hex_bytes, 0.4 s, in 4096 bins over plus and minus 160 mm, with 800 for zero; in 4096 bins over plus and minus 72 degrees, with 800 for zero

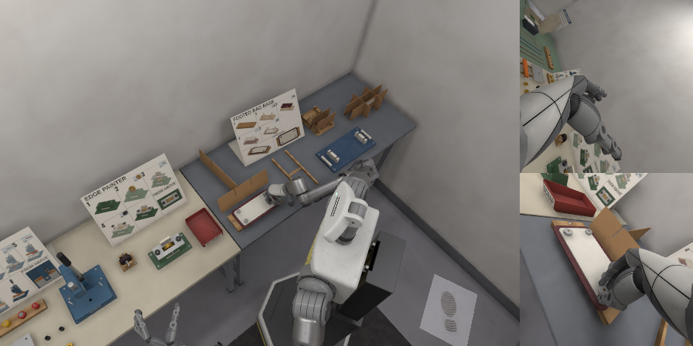R 140 1689 922, 0 100 -1, -93 1 36, 13, tips 16 35 134, 26 63 135, 7 65 136, -11 46 60. L -271 1247 279, -19 -17 97, 98 -2 19, 104, tips 9 10 133, 25 -112 135, 7 -113 135, -11 -113 131. Base. Camera 1735, 4 84 54, 100 -4 0

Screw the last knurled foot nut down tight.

8008037FA7F6806CE7FF58008008008008008008008008008008008007FC7F77F8800800800000800800800800800800800800800800800800800800800
